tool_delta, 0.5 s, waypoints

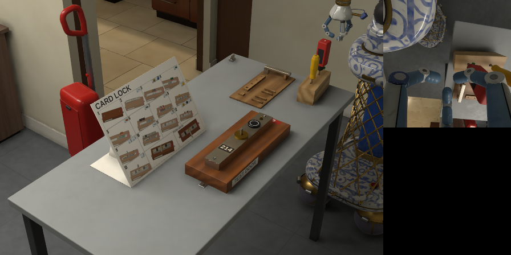R 602 941 2036, 0 100 -1, -86 0 -51, 25, tips 0 -21 132, 17 10 132, -18 10 133. Base. Camera 1151, 0 56 83, 100 0 0

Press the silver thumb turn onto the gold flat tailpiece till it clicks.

R377527500500498434501t500500500i500500500m500500500 B500500500
